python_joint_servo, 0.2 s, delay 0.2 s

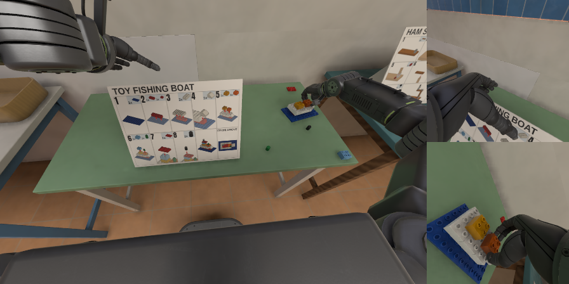R joints 77 63 -90 64 75 -37 -11, 625 -518 67, 9 -35 -93, 97 24 1, 32, tips 12 17 104, 20 62 105, 5 61 105, -9 36 47, -18 35 42. L joints 146 48 -118 135 68 -72 153, 477 125 364, 53 -51 -67, -69 -73 1, 81, tips 13 10 103, 18 -89 104, 3 -89 105, -11 -90 102, -24 -88 86. Torso joints 613. Base. Camera 122 -7 533, 56 -5 -83, -10 -100 0
right.servo_j([1.352, 1.099, -1.568, 1.125, 1.313, -0.643, -0.196])
right.gripper.move(0.032)
right.move_thumb(0.012, 0.017, 0.104)
right.move_index(0.020, 0.062, 0.105)
right.move_middle(0.005, 0.061, 0.105)
right.move_ring(-0.009, 0.036, 0.047)
right.move_little(-0.018, 0.035, 0.042)
left.servo_j([2.545, 0.843, -2.055, 2.354, 1.190, -1.264, 2.678])
left.gripper.move(0.081)
left.move_thumb(0.013, 0.010, 0.103)
left.move_index(0.018, -0.089, 0.104)
left.move_middle(0.003, -0.089, 0.105)
left.move_ring(-0.011, -0.090, 0.102)
left.move_little(-0.024, -0.088, 0.086)
torso.move(0.613)
base.move(0.000, 0.000, 0.000)

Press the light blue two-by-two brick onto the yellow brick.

right.servo_j([1.388, 1.322, -1.555, 1.431, 1.181, -0.736, -0.023])
right.gripper.move(0.053)
right.move_thumb(0.012, 0.007, 0.104)
right.move_index(0.020, 0.071, 0.105)
right.move_middle(0.005, 0.072, 0.105)
right.move_ring(-0.009, 0.034, 0.053)
right.move_little(-0.019, 0.034, 0.048)
left.servo_j([2.545, 0.843, -2.055, 2.356, 1.190, -1.265, 2.680])
